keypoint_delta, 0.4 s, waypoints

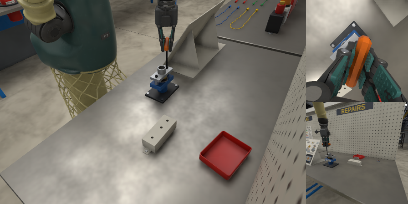R 35 380 760, 0 100 -1, 99 0 -11, 17. Base. Camera 1458, -4 67 74, 100 6 0

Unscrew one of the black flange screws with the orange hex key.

R501502498521500486479500519 B500500500
